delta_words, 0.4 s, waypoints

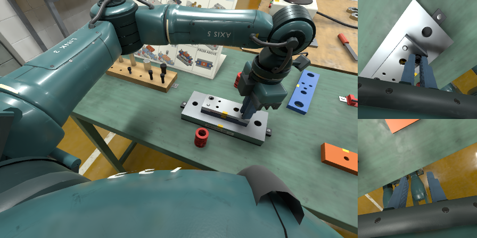R 357 258 72, 0 100 0, 79 0 -61, 36. L 180 330 281, 0 100 2, 9 2 -100, 10. Base. Head 24 52. Camera 404, 0 79 61, 100 0 0

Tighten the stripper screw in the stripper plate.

R right 0 tipaway 0 L right 0 cw 4 close 10 B500500500
